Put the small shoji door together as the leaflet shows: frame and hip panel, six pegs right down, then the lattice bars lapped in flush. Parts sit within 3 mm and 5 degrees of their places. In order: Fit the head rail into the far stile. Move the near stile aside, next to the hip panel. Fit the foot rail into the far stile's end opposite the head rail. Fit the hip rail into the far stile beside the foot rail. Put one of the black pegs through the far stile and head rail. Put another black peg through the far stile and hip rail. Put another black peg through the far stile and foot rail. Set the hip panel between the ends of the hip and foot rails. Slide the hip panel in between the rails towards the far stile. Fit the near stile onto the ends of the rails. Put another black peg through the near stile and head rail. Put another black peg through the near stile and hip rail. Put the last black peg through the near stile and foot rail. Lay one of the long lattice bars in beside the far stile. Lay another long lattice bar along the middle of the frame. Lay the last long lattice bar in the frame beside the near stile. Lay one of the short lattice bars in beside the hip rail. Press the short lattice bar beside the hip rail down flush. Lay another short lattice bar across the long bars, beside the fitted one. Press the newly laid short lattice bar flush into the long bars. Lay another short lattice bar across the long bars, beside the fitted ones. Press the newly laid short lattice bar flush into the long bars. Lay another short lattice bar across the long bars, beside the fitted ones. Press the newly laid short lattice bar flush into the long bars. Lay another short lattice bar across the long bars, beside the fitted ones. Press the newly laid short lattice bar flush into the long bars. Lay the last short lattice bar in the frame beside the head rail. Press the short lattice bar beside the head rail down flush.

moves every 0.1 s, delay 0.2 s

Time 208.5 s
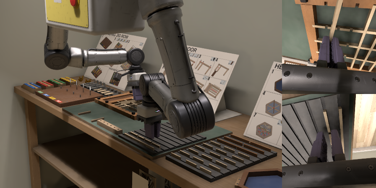C517 R512643588500600500419500441013e535599509 L500640687510597477452525584004e418587674

L499507512500494500500
L500505503
hold
hold
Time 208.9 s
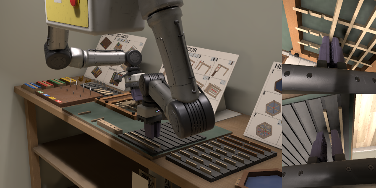C517 R513643588500600500419500441013e535599509 L500643694513597478443526578004e419587674

hold
R500507499 L499503500499500500500
R501515499 L499506500499500501500
R500518499 L500507500
R500514499500500500487 L500505500
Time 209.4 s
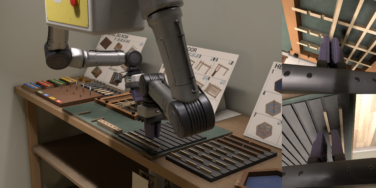C517 R513645588500600500419500441013e535599509 L500644694513596477443526578004e419587674

R500508500 L499503501500499500500
R500503500
L499501502500498500500
hold
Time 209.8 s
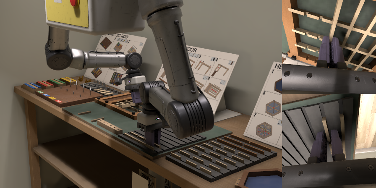C517 R513650587500600500419500441013e534599509 L500646694513596477442526577004e419588673

L502501503
L504501503
L503501503501500498500
L502502502502500497500
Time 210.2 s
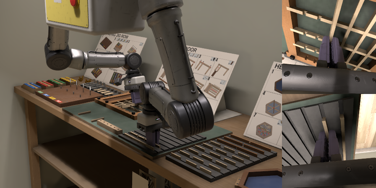C517 R513650587500600500419500441005e534599509 L500646695513596477441526577004e420588673

L501501502502501498500
L500501502502502500500
L501501501507502504500
L501501500512501508500
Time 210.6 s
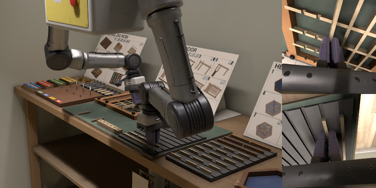C517 R513650587500600500419500441005e534599509 L500647695515597479443526578004e419588673

L502501499515500510500
L502502499514500509500
L501503499508500506500
L501503500503500502500
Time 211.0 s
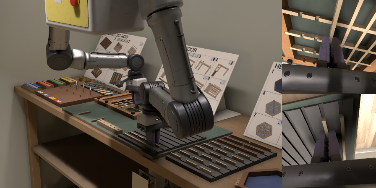C517 R513650587500600500419500441005e534599509 L500647695504600495442506581004e422588673

L498502500
L497502499
L498502498
L501501497
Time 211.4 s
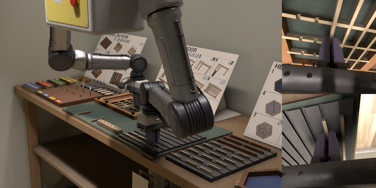C517 R513650587500600500419500441005e534599509 L500648695500600500441500581004e422588673

L504500499
L504500501
L502500502
L500500502
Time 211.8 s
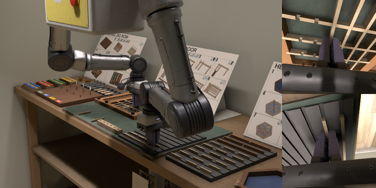C517 R513650587500600500419500441005e534599509 L500648694500600500441500581004e422589673

hold
hold
R500494500 L500500502500500500510
R500487500 L500499501500500500509
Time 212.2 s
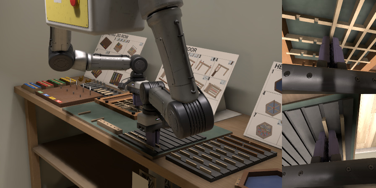C517 R513650587500600500419500441005e534599509 L500648694500600500442500581004e422589673

R500478501 L500495500
R501472501 L500492498
R501471501 L501494495
R500475499 L504498492
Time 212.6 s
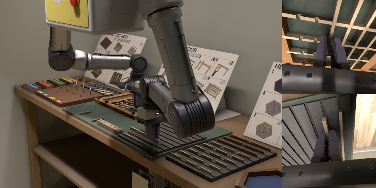C517 R513642587500600501419500441005e535598509 L500647694500600500442500581013e422588673

R500485499 L504504494
L503507498
L502507501
L502505501
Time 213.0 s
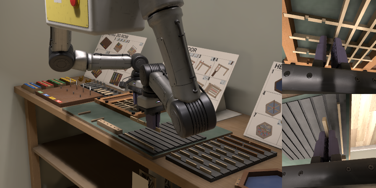C517 R513635587500600500419500441005e536598509 L501648692500600500442500581013e423589672

R500500500 L501503501
hold
hold
R500499503499502503500
R499497505497505505500
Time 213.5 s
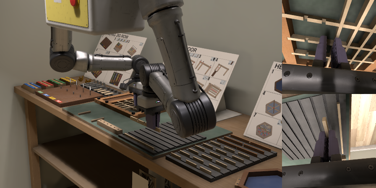C517 R513635587500600500419500441005e536598509 L502648692500600500442500581013e424589672

R499495509495508508500
R499494512494511511500
R500494514493513513500
R499494515493513514500
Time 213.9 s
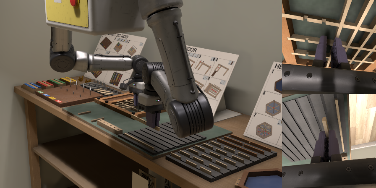C517 R512634590491600496415490448005e533600514 L502648692500600500442500581013e424589672

R499493515494512514500e500502518
R499493515495512514500e512499516
R500493515495513514500e519496514
R499493515496513515500e519496512
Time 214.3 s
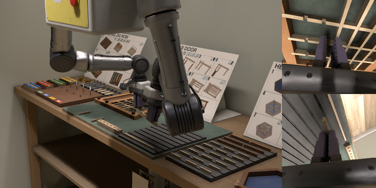C517 R512631596470595490411469466005e533601521 L502648692500600500442500581013e424589672

R499492516497513515500e519495510
R500492516497513515500e512497508
R500492516498513515500
R499492516499513515500 L500501500
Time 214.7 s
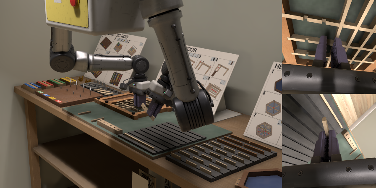C517 R511628602449586492415449485005e540599526 L502648692500600500442500581013e424590672

R499492516500513515500 L500497500
R499492517500512515500 L500491500
R500493517501513515500 L500483497497500498500
R499492518502513515500 L500478492494500495521
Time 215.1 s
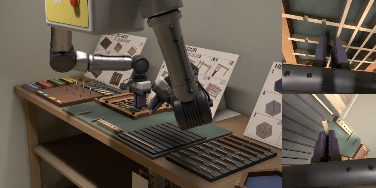C517 R511625609431573502427431501005e536601528 L502648692500600500442500581013e424589672

R500492517502513514500 L500478485489500492500
R500492517503513514500 L501480480486500490500
R501492517504513514500 L501480479484500489500
R500492517504513515500 L500480478483500488500
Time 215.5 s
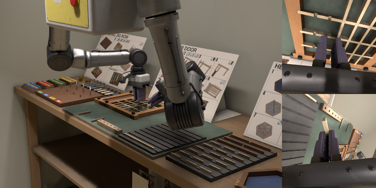C517 R511621617419556517445417511005e530602529 L502639688509599489442514580013e419588672

R501491518505513514500 L500480478483500488500
R501491518506513514500 L501480478483500488500e488503488
R501491518506513514500 L501479478483500488500e490504486
R502492517507513513500 L501479478483500488500
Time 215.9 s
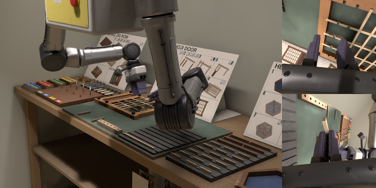C517 R511618624414537536465407513005e523603530 L502630679525591466447542574034e413588668

R502492518508513513500 L500479478483500488500
R502491518508513512500 L501479479484500488500
R502491517508513512500 L501478479484500488500
R503491517509513512500 L500478479483500488500
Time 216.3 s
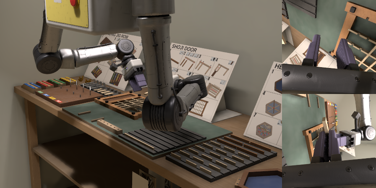C517 R512614631418516554486401508005e515604533 L503622670539574446456567560034e409590663

R503491517510513512500 L500479479483500488500
R503491517511513511500 L500478480483500488500
R503491517511513510500 L500477480483500488500
R504492516510512509500 L499478480484500489500
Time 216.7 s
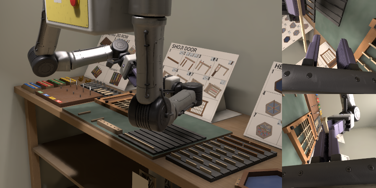C517 R513610638428494569504400495005e505604536 L503612661550552431470585542034e406592656

R503493512508510507500 L499483484487500491500
R502496508506507505500 L500488489491500493500
R501498504503503503500 L500494495
hold
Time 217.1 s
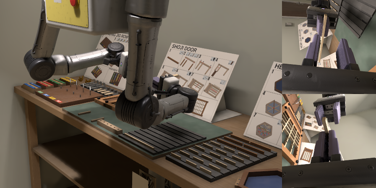C517 R515607644442476578514403481005e498603541 L503604654556529423483596523034e405594649

hold
hold
L514502501499500500480e515506500
L528504503
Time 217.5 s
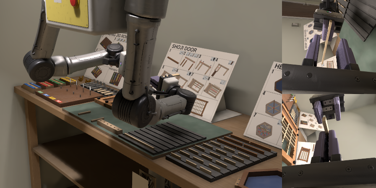C517 R515607645443474578515403479005e498603542 L502603653557526422485597521034e405594649

L540506504
L541507504
L534506500
L523504496
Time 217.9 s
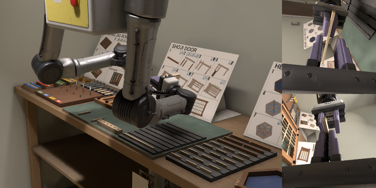C517 R515607645443474578515403479005e498603542 L514605654557525422485597520016e419598651

L512504493
L506503493
hold
L501500499
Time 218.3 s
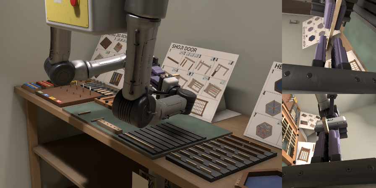C517 R515607645443474578515403479005e498603542 L523607653557525422485597521014e425599651

hold
L500500500500500500486
hold
hold
hold
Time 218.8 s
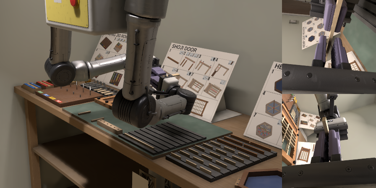C517 R515607645443474578515403479005e498603542 L524607652557525422485597521014e425599651

hold
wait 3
R500500500500501500510
R500500500500501500505
hold
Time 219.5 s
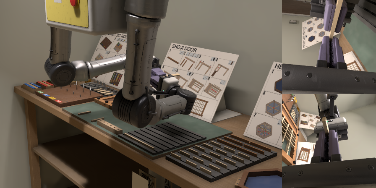C517 R515607645443474578515403479005e497603541 L524607652557525422485597520004e425599651

R500500500500500500500
R500500500
hold
hold
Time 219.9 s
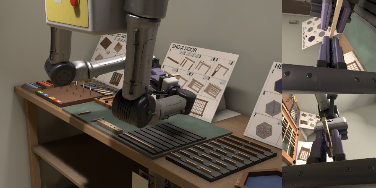C517 R515607645443474578515403479011e497603541 L524607652557526422485597521004e425599651

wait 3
R503501496 L498500503
R507503490 L495500507501500500500
R512506482499499498500 L492504512504500503500
R515507477499497495500 L490510516508500506500
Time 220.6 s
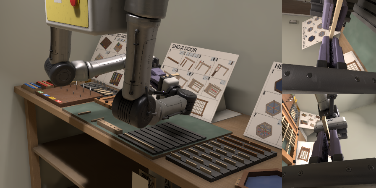C517 R516607643444474578515403479009e498603540 L523607653557526422485597521004e424599652

R515506476497495491500 L489516520511500509500
R513505478496493487500e520502483 L489520521514500511500
R511505479495492483500 L489522521515500512500
R511504479495492482500 L489523521515501512500
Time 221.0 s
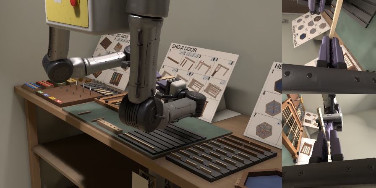C517 R522610633436484575504401483009e505604533 L518613661553543427474590535004e421596658

R511504478495491483500 L490523521515501512500
R512504478495491483500 L489522521516501511500e498494513
R512504479495491482500 L489522521516500511500
R511505478495492483500 L488522521515500512500
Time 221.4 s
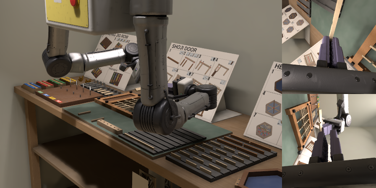C517 R527612625426507567481402490009e516604526 L514623670543566439460575553004e419592665

R512505478495492483500 L488522522515500512500
R512504478495491483500 L488522522515501512500
R513504478495491483500 L488521521515501512500
R513504478495491482500 L489521522515501512500
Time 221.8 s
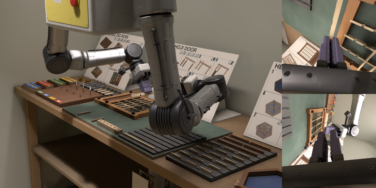C517 R531614615424531556458410493009e526602519 L509632679530584455450554568004e419590670

R513505478494491482500 L489521521515500511500
R513504479494492483500 L490520518513500509500
R514504478495492483500e518492487 L494515511509500506500
R513504478495491483500e516492487 L497511505504500503500
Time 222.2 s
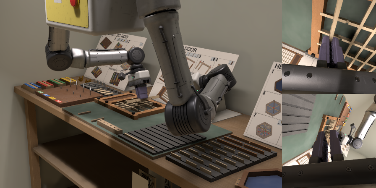C517 R537615606428554544437422493009e536599512 L504641687515595473444531577004e420588673

R514504478495491482500
R515503478494491483500
R514503477495491483500 L500500500
R514503478495492483500
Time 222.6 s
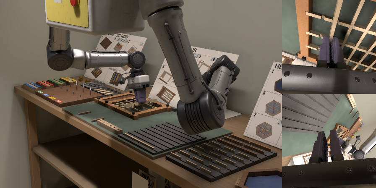C517 R543617597440574531421440489009e543595507 L504643688513596477443526578004e421588673

R514504478495492482500
R515503478494491482500
R516503478494491483500
R516502478495492483500
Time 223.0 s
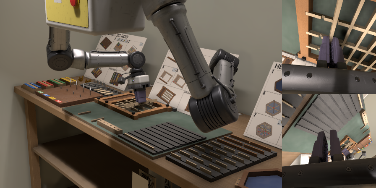C517 R549618588458589518410461482009e550590501 L503644688513596477443526578004e421588673

R515502478495492483500
R515502478495492483500
R515502479495491483500
R515502479495492483500
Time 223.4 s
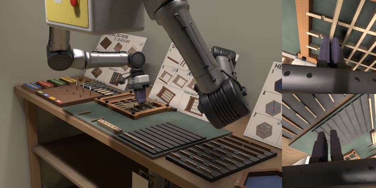C517 R555619579480598508405482473009e555585495 L503644688513596477443527578004e421588673

R512501484495494487500
R508500489497496491500e501496494
R504500495499497495500
hold
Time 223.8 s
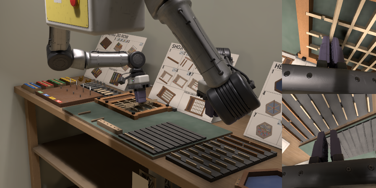C517 R561620572498600501406499465009e557581490 L504644688513596477443526578004e421588673

hold
hold
L500503500
L500506500500501501500
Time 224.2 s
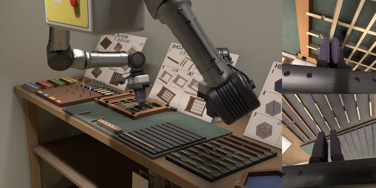C517 R561620571500600501407500464009e557581490 L503644688513596477443526578004e421588673

L500507500499501501500
L500505501
L500502501500499500500
L499501501500498500500
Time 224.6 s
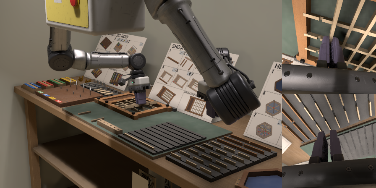C517 R561620571500600501407500464009e557581490 L503646689512596476443527578004e422588673

L499501501500498500500
L500501502
L502501503501499500500
L504500503501499499500
